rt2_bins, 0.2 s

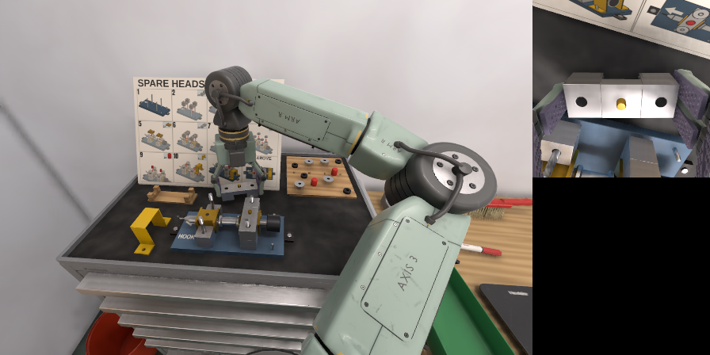R 638 102 1003, 0 1 -100, 26 -96 -1, 92. Base. Camera 243 6 1347, 79 5 -61, 7 -100 0

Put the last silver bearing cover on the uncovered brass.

0 119 132 159 127 128 154 82 128 128 128
